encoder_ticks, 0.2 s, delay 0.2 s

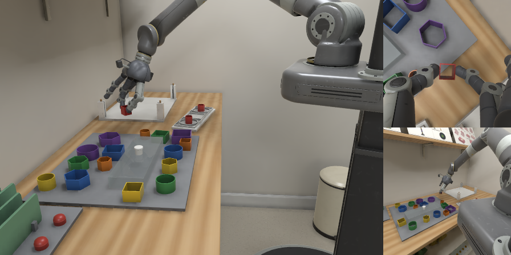R joints 25 58 34 84 -20 39 12, 752 70 130, 22 37 -90, 92 -39 6, 26, tips 0 -25 176, 30 108 169, 0 24 178, -30 108 169. Torso joints 842. Camera -11 1010 472, 43 -83 -35, -89 -45 -1
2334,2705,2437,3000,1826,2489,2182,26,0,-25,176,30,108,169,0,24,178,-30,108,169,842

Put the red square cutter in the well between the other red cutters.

2474,2707,2481,3033,1794,2578,1970,11,0,-21,175,30,108,169,0,17,176,-30,108,169,842
